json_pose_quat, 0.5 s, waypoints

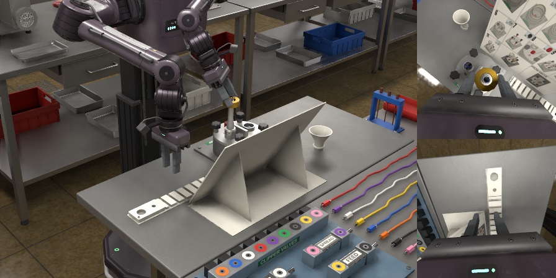R 495 -333 153, 1 0 -100, -100 -1 -1, 34. L 381 5 216, 42 28 -86, 55 -84 0, 52. Base. Camera 1596 -1192 1013, -65 59 -49, 67 75 1
{"right": {"position": [0.495, -0.333, 0.153], "rotation": [0.002, -0.711, 0.703, -0.003], "gripper": 0.034}, "left": {"position": [0.381, 0.005, 0.216], "rotation": [0.074, -0.925, -0.276, -0.251], "gripper": 0.052}, "base": [0.000, 0.000, 0.000]}

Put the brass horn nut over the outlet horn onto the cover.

{"right": {"rotation": [0.003, -0.711, 0.703, -0.003]}, "left": {"position": [0.381, 0.004, 0.146], "rotation": [0.074, -0.925, -0.276, -0.250], "gripper": 0.042}}
